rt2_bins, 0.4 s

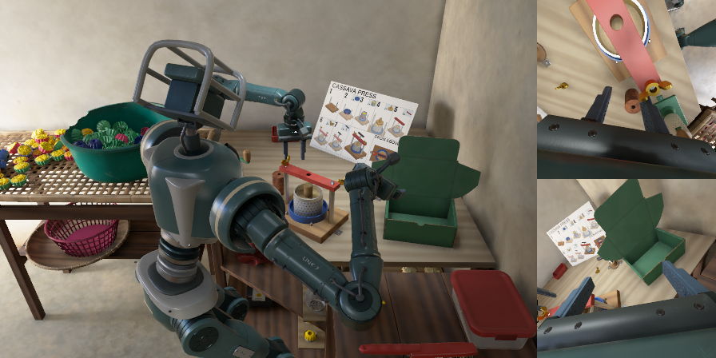R 464 -261 293, 82 33 -48, 21 -94 -28, 110. L 454 125 207, 0 0 -100, -87 50 0, 47. Base. Camera -400 -959 986, 48 70 -53, 81 -58 -4

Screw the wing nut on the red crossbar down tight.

0 128 128 128 128 128 128 0 124 105 128 127 129 147 147 128 128 128
